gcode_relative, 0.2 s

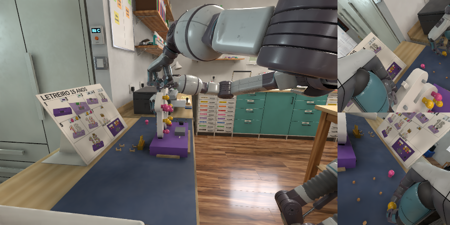R 882 -318 49, -13 15 -98, 71 71 1, 3, tips 22 42 152, 24 76 154, 9 54 88. L 821 -24 249, 1 0 -100, -91 42 -1, 0, tips 29 -54 100, 26 -60 154, 8 -55 93. Base. Camera 683 716 354, 12 -96 -27, -99 -13 0

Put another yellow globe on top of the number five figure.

T1 G91 G1 X-19.0 Y5.6 Z23.0 A-1.5 B-3.0 C1.5 S0.0
T1 M100 (middle) 0.0 -0.2 -2.0
